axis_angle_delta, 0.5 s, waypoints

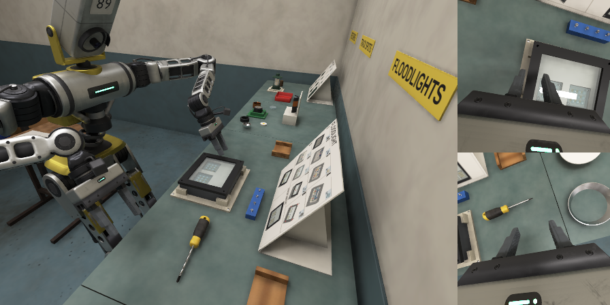R 435 -280 145, 57 0 -82, 0 -100 0, 60. L 455 201 95, 49 5 -87, 10 -100 0, 34. Base. Camera 804 -547 566, -34 79 -50, 91 42 4

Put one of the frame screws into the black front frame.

right position: 0.0 0.1 0.0; rotation: 0.08 -0.09 0.99 0.4
left position: 0.1 -0.1 0.4; rotation: -0.34 0.90 0.29 0.5
base: 0.1 0.0 0.0
